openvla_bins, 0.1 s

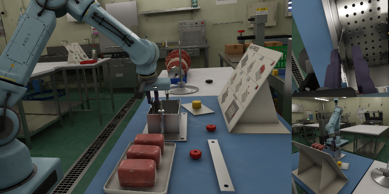R 20 12 912, 13 83 55, 98 -3 -19, 16. Camera 364, -8 -96 -27

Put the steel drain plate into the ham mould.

126 117 123 128 128 128 198
